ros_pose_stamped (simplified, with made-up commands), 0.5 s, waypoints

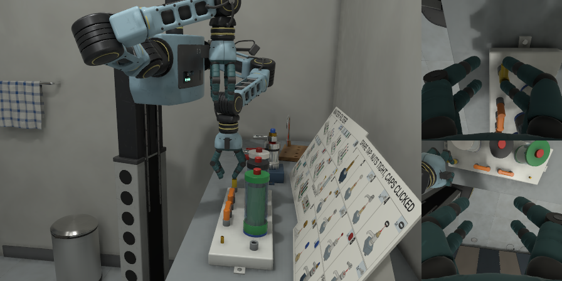R 351 -303 349, -1 0 -100, 45 -89 0, 56, tips 19 -36 131, 19 36 131, -19 36 131, -19 -36 131. L 311 -140 85, 0 3 -100, 97 26 1, 28, tips 18 22 131, 19 -22 131, -19 -22 131, -19 20 129. Base. Camera 698 -1167 464, -39 89 -24, 92 40 0
right_pose: {position: {x: 0.3513, y: -0.3030, z: 0.3491}, orientation: {x: 0.973, y: 0.232, z: -0.003, w: 0.000}}
right_gripper: {position: 0.0560}
right_thumb: {thumb_x: 0.0188, thumb_y: -0.0362, thumb_z: 0.1306}
right_index: {index_x: 0.0186, index_y: 0.0360, index_z: 0.1308}
right_middle: {middle_x: -0.0186, middle_y: 0.0357, middle_z: 0.1308}
right_ring: {ring_x: -0.0186, ring_y: -0.0363, ring_z: 0.1308}
left_pose: {position: {x: 0.3107, y: -0.1395, z: 0.0850}, orientation: {x: -0.609, y: -0.793, z: -0.014, w: 0.009}}
left_gripper: {position: 0.0275}
left_thumb: {thumb_x: 0.0182, thumb_y: 0.0215, thumb_z: 0.1313}
left_index: {index_x: 0.0186, index_y: -0.0222, index_z: 0.1312}
left_middle: {middle_x: -0.0186, middle_y: -0.0221, middle_z: 0.1309}
left_ring: {ring_x: -0.0186, ring_y: 0.0202, ring_z: 0.1289}
base: {forward: 0.0000, left: 0.0000, turn_left: 0.000}

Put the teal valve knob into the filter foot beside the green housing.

right_pose: {position: {x: 0.3519, y: -0.3038, z: 0.3495}, orientation: {x: 0.973, y: 0.232, z: -0.003, w: 0.000}}
right_gripper: {position: 0.0569}
right_thumb: {thumb_x: 0.0188, thumb_y: -0.0364, thumb_z: 0.1306}
right_index: {index_x: 0.0186, index_y: 0.0368, index_z: 0.1308}
right_middle: {middle_x: -0.0186, middle_y: 0.0360, middle_z: 0.1308}
right_ring: {ring_x: -0.0186, ring_y: -0.0369, ring_z: 0.1308}
left_pose: {position: {x: 0.3094, y: -0.1394, z: 0.0996}, orientation: {x: -0.611, y: -0.791, z: -0.011, w: 0.023}}
left_gripper: {position: 0.0276}
left_thumb: {thumb_x: 0.0182, thumb_y: 0.0216, thumb_z: 0.1312}
left_index: {index_x: 0.0186, index_y: -0.0223, index_z: 0.1311}
left_middle: {middle_x: -0.0186, middle_y: -0.0228, middle_z: 0.1307}
left_ring: {ring_x: -0.0186, ring_y: 0.0226, ring_z: 0.1316}
base: {forward: -0.0001, left: 0.0000, turn_left: 0.000}
